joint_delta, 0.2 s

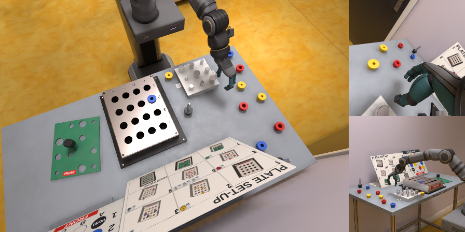R joints -13 39 -1 68 -4 36 8, 648 131 85, -1 0 -100, 99 13 -1, 46, tips 12 10 104, 18 68 105, 3 69 105. Torso joints 493. Base. Camera 926 -187 660, -35 13 -93, 39 92 -1

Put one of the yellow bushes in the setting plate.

R452582517386490526502501t500500500i500500500m500500500
